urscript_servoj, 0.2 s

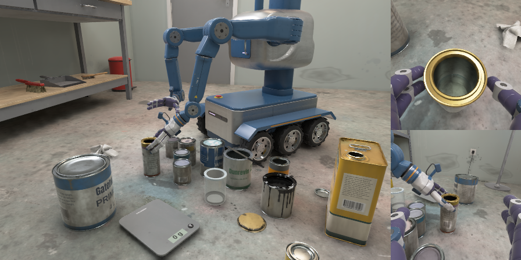R joints 93 10 100 -58 89 74, 542 -101 241, 66 75 -8, 75 -65 15, 126, tips 0 -75 146, 12 74 147, -12 74 147. L joints 96 -12 81 -15 37 96, 668 78 141, 71 -29 -65, -38 -93 0, 85, tips 0 52 146, 12 -50 146, -12 -50 146. Torso joints 134. Camera 971 1069 566, -43 -84 -33, -89 46 -1
servoj([1.6285, 0.1712, 1.7456, -1.0132, 1.5617, 1.2959]) # right
rq_move(0) # right
set_thumb([0.000, -0.075, 0.146]) # right
set_index([0.012, 0.074, 0.147]) # right
set_middle([-0.012, 0.074, 0.147]) # right
servoj([1.6816, -0.2009, 1.4202, -0.2616, 0.6391, 1.6767]) # left
rq_move(83) # left
set_thumb([0.000, 0.052, 0.146]) # left
set_index([0.012, -0.050, 0.146]) # left
set_middle([-0.012, -0.050, 0.146]) # left
set_torso([0.134])

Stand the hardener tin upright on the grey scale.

servoj([1.6274, 0.1713, 1.7442, -1.0137, 1.5625, 1.2962]) # right
servoj([1.6583, -0.1983, 1.3882, -0.2601, 0.6299, 1.6716]) # left
rq_move(76) # left
set_thumb([0.000, 0.053, 0.146]) # left
set_index([0.012, -0.052, 0.146]) # left
set_middle([-0.012, -0.052, 0.146]) # left
